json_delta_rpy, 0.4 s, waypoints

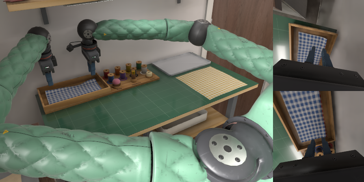R 831 283 95, 15 0 -99, 99 -2 15, 22. L 835 479 97, 15 0 -99, 99 -2 15, 22. Base. Camera -142 564 574, 75 -40 -52, -49 -87 -4

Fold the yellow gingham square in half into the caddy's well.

{"right": {"position": {"x": -35.1, "y": -16.6, "z": 2.7}, "rotation": {"roll": -0.2, "pitch": 0.9, "yaw": 0.0}, "grip": 0.26}, "left": {"position": {"x": -35.6, "y": -16.1, "z": 2.3}, "rotation": {"roll": -0.1, "pitch": 0.9, "yaw": 0.2}, "grip": 0.26}}
